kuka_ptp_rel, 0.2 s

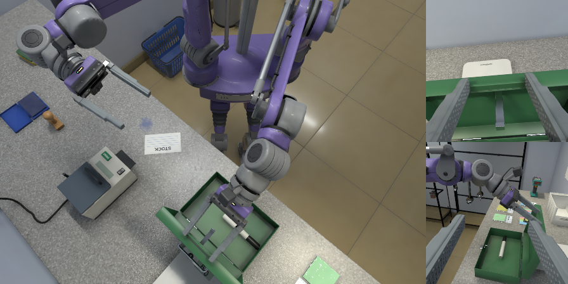R joints 52 2 83 83 107 84, 390 -323 382, 56 81 -19, 82 -57 -4, 80. L joints -23 27 82 33 33 136, 657 -191 235, 59 -60 -54, -71 -70 0, 70. Torso joints 285. Camera 704 -167 873, -41 2 -91, 5 100 0

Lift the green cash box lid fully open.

L: PTP_REL {A1 -0.44, A2 2.04, A3 -0.78, A4 -0.59, A5 -0.25, A6 0.68}
L: GRIP(59.8)
